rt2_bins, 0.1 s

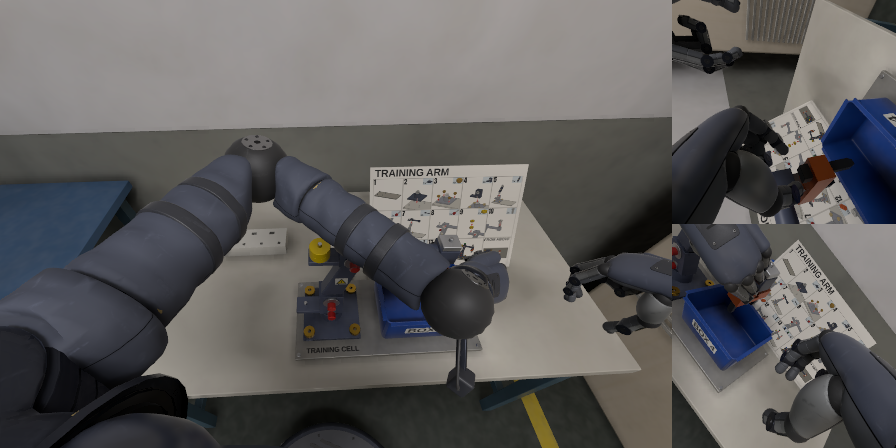R 431 -280 313, 0 0 -100, 71 71 0, 41, tips 15 18 124, 23 75 125, 6 75 126, -10 40 66, -21 39 60. L 445 -92 274, 60 30 -74, -39 92 5, 20, tips 15 -22 124, 15 -71 125, 6 -43 74, -10 -41 66, -21 -39 59. Base. Head 19 48. Camera 124 26 719, 63 22 -75, 33 -94 0

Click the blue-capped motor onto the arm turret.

0 128 128 128 128 128 128 146 128 128 128 128 128 128 128 128 128 128 128 128 128 128 128 128 128 130 128 128 128 202 128 128 128 128 128 128 128 128 128 128 128 128 128 128 128 128 128 128 128 128
